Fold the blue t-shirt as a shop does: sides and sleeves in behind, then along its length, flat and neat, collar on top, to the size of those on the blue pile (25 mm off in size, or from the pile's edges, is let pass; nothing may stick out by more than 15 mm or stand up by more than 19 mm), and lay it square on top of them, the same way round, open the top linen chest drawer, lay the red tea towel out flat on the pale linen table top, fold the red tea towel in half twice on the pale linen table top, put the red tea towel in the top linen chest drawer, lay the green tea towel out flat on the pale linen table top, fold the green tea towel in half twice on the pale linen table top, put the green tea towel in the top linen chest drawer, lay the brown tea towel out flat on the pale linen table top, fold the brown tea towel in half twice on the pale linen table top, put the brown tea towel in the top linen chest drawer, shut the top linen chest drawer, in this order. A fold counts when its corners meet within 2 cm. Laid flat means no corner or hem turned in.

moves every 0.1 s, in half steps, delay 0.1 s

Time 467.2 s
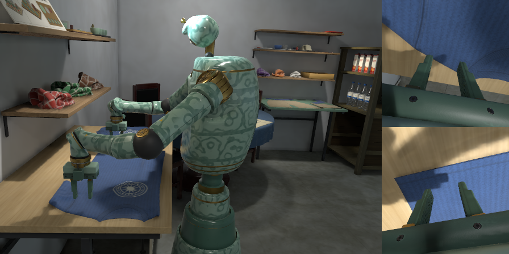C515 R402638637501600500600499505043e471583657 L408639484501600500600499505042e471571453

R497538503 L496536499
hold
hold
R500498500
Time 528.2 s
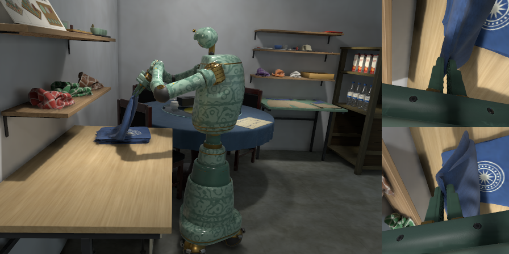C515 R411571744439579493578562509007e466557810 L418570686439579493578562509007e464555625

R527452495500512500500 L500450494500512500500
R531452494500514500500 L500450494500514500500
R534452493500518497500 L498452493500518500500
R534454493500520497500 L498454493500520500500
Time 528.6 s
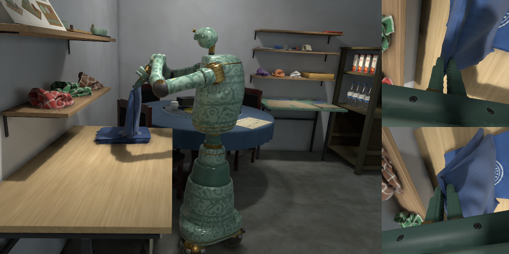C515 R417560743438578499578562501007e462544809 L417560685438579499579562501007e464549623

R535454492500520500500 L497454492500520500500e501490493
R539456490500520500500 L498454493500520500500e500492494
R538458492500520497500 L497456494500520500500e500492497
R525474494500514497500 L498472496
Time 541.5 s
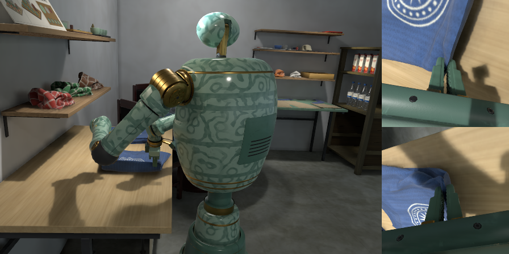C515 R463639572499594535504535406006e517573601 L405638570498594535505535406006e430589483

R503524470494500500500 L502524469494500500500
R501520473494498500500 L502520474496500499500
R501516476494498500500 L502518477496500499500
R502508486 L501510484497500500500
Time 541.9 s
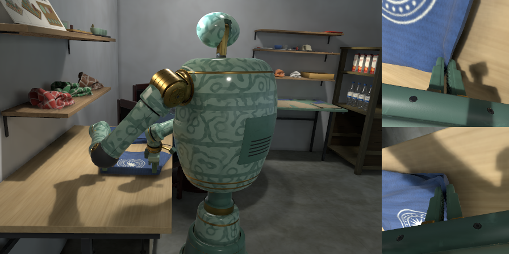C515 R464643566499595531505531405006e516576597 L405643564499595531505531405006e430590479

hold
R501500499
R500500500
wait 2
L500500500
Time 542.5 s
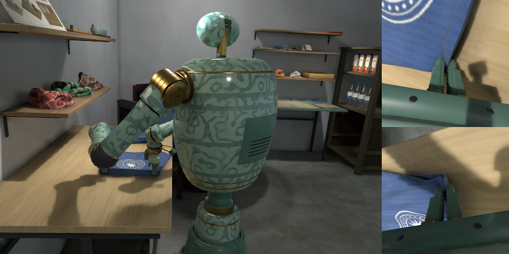C515 R464644566499595531505531405006e517576597 L405644563499595531505531405006e430590478

R501500501 L500502500
hold
R500500500
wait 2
R500500500500500500503 L500500500500500500503
hold
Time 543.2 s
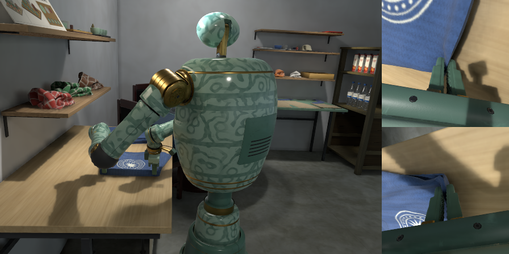C515 R464644566499595531505531405006e517576597 L405644563499595531505531405006e430590478

R501498499500500500507 L500500500500500500507
hold
hold
hold
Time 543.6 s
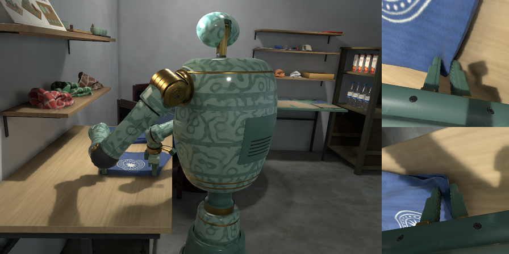C515 R464644566499595531505531405017e517576597 L405644563499595531505531405016e431590478

R501500501500500500508 L503498500500500500509
hold
R500500500
L500500500
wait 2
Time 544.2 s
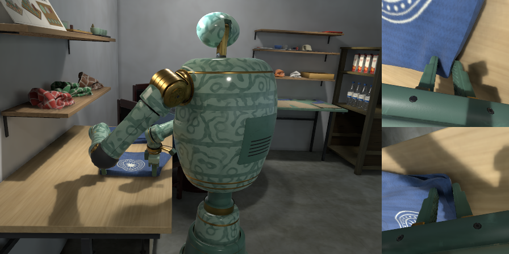C515 R464644566499595531505531405025e517576597 L405644563499595531505531405025e431590478

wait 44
R500492497 L500492497
R501482493 L500482494
R503470489 L501470490
R502458486 L501458484
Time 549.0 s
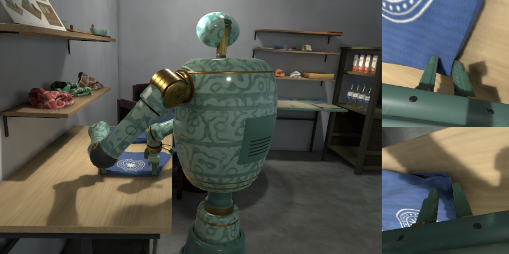C515 R464640565499595531505531405025e516575597 L405641562499595531505531405025e429589477

R501450490497498500504 L502450483497496500504
R503448497493494499500 L502446477491488497500
R506450508491490497507 L506444473487480496506
R508450518489486497500 L509442470486476495500e477476495
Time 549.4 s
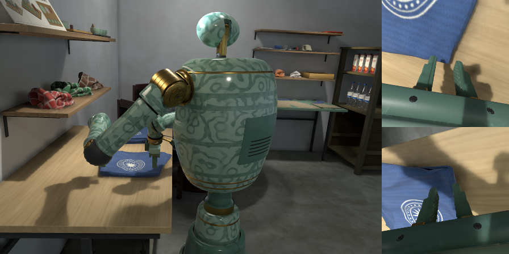C515 R464630564498596527509527404025e515570602 L406630557497596526513526404033e425584474

R509448531487484496510 L515440467484474493504e476472496
R512448542487486496500 L519436463483472495500
R514446552487486496503 L523432458483472495504
R517444563487484496500 L527428454481472493500
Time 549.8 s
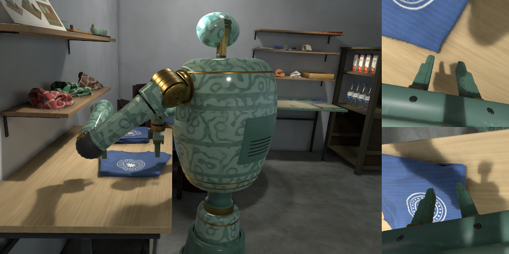C515 R467619573497599517520517404038e520565613 L410616550496599515532515407041e419576471

R520444572487486496503 L531428452483474492503
R522444579489486497500e552478555 L531426452484476493500
R522444584489486497503 L530432454486478495500
R522448584490488496500 L524444463487482496500
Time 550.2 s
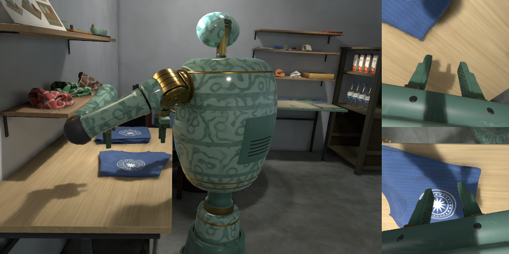C515 R471607589498600507531507405044e531559626 L416601540498600504549504413044e412562468

R521450586490488496500 L516464474490488496500
R521450589491490497500 L507484487496494496500
R517462569494492497500 L501496496499498499503
R509480534
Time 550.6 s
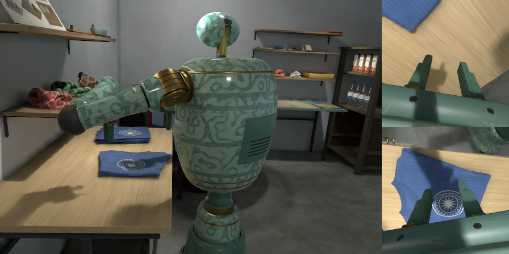C515 R475597606500600500538500408044e541553633 L418596537500600500554500416047e411557467

R502496507500500500503
R499500499500500500500
hold
hold
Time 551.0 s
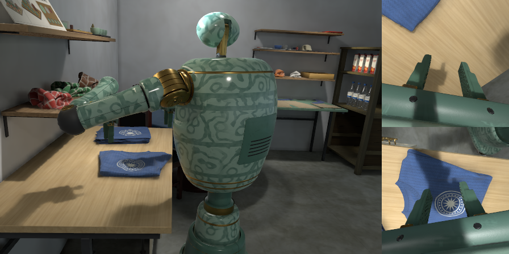C515 R475596607500600500539500408047e541553634 L418596537500600500554500416047e411557467

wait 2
B500500502
B500500509
B501499520
R501498499 B501498531
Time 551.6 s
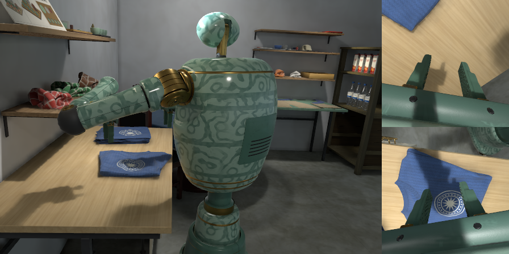C515 R474596606500600500540500409047e538553634 L418596535500600500555500417047e412557463

B501497541
B502497550
B503497558
B503496566
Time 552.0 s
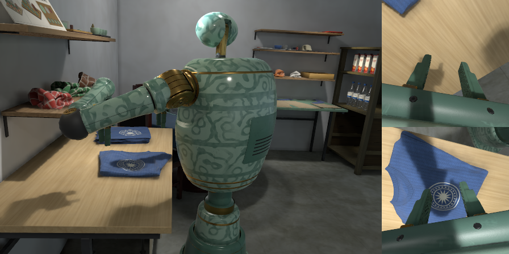C515 R463596599500600500552500414047e522553635 L417596521500600500566500425047e421557448

B502495571
L503498500 B503495576
B503495581
B503496582
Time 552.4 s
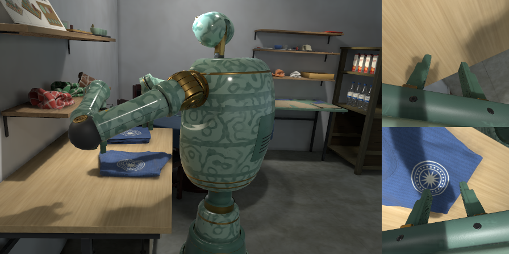C515 R447596583500600500569500428047e496553631 L419596497500600500580500440047e440557426

B503496581
B503495582
B503495578
B503495573
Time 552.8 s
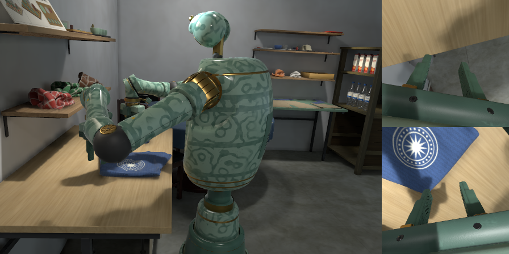C515 R434596562500600500584500446047e471553621 L427596472500600500592500461047e464557409

B503496569
B503497562
B502497553
B501497544
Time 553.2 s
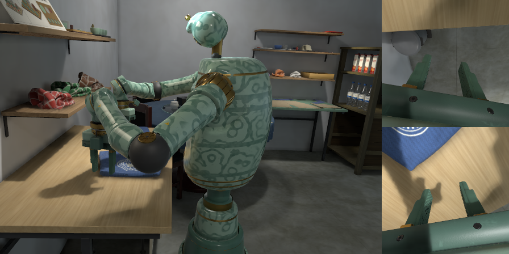C515 R427596544500600500593500464047e453553609 L438596454500600500598500480047e485557399

B501498535
B501498525
B501499514
hold
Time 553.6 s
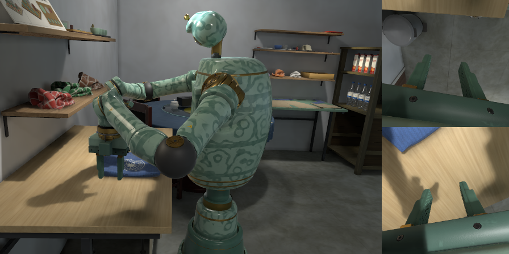C515 R426596535500600500596500472047e446553603 L445596446500600500599500489047e495557396

hold
hold
R504500542500496500500
R504500583500492500500
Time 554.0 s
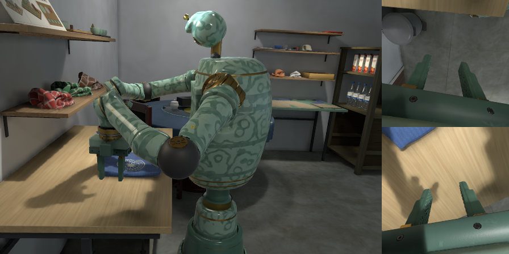C515 R426596535500600500596500473047e447553605 L445596446500600500599500490047e495557396

R506500605500492500500
R507502603500492500500e543508585
R507502600500490500500e547508581
R505502599501490499497e552504576
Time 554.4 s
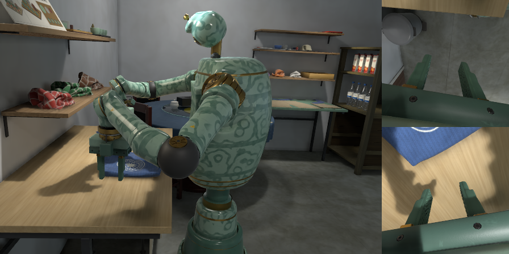C515 R427596556500600499598500479047e456554624 L445596446500600500599500490047e495557396

R505504596503490500500
R507504597501490501500
R507504595500492500500
R505504593500492500500
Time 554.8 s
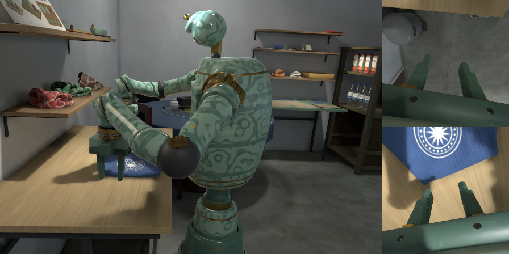C515 R428597577500600500599500486044e468553639 L445596446500600500599500490047e495557396

R504506592503490500500
R505506590503490500500
R505506590500492500500
R505508588500494500500
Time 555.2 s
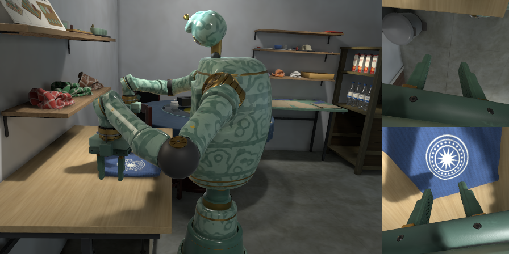C515 R429598596500600500600500493044e480551649 L445596446500600500599500490047e495557396

R505512585501494501500
R505518585
R505522585500496500500
R505528582500496500497
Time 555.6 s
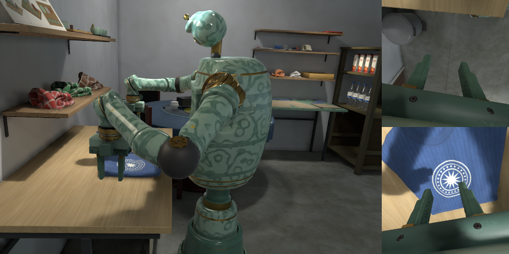C515 R430602614500600500600500497044e491547655 L445596446500600500599500490047e495557396

R506534580501496501500
R505536579501496501500
R505540579500496500500
R505542579500496500500
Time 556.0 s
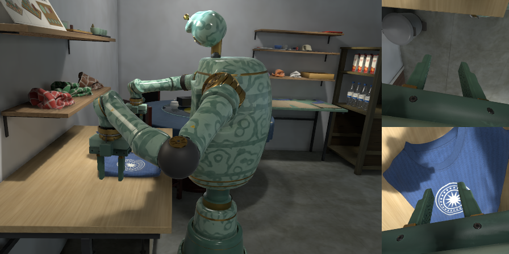C515 R431609631500600500600500500041e498544658 L445596446500600500599500490047e495557396

R505544576501496501500
R505542568501496501500
R504528542
hold
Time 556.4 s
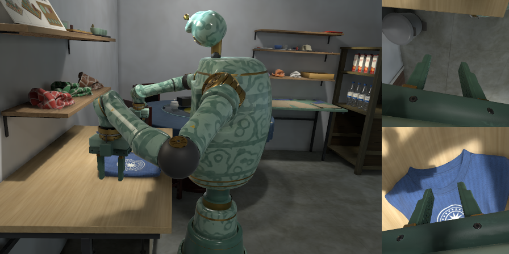C515 R432618646500600499600500503041e500544659 L445596446500600500599500490047e495557396

hold
hold
R500498500
hold
